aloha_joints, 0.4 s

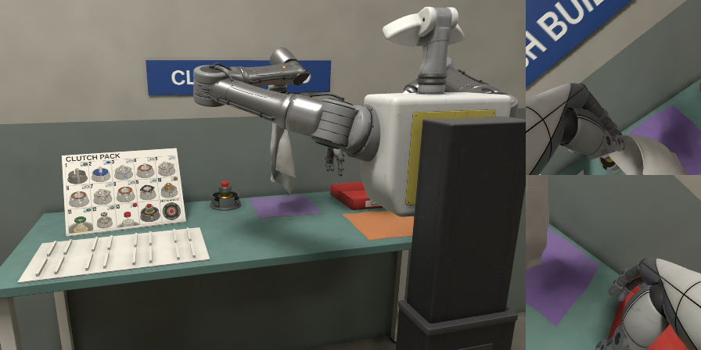R joints 103 39 -110 117 51 -64 115, 630 -10 182, 0 0 -100, 100 0 0, 69, tips 12 8 134, 26 94 135, 7 93 136, -11 44 71. L joints 88 68 -66 116 71 -81 70, 668 210 392, 0 0 -100, -100 0 0, 0, tips 18 -45 135, 20 -57 136, 7 -49 68, -11 -46 60. Torso joints 811. Base. Camera -825 635 564, 94 -23 -25, -24 -97 0
[1.540, 1.188, -1.154, 2.033, 1.243, -1.412, 1.224, 0.00, 0.018, -0.045, 0.135, 0.020, -0.057, 0.136, 0.007, -0.049, 0.068, -0.011, -0.046, 0.060, 1.795, 0.689, -1.925, 2.048, 0.884, -1.111, 2.015, 0.67, 0.012, 0.008, 0.134, 0.026, 0.094, 0.135, 0.007, 0.093, 0.136, -0.011, 0.044, 0.071, 0.811, 0.000, 0.000, 0.000]

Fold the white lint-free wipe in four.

[1.540, 1.188, -1.154, 2.033, 1.243, -1.412, 1.224, 0.00, 0.020, -0.059, 0.131, 0.021, -0.043, 0.130, 0.007, -0.048, 0.068, -0.011, -0.046, 0.060, 1.795, 0.689, -1.925, 2.048, 0.884, -1.111, 2.015, 0.66, 0.012, 0.009, 0.134, 0.026, 0.094, 0.135, 0.007, 0.094, 0.136, -0.011, 0.044, 0.072, 0.811, 0.000, 0.000, 0.000]
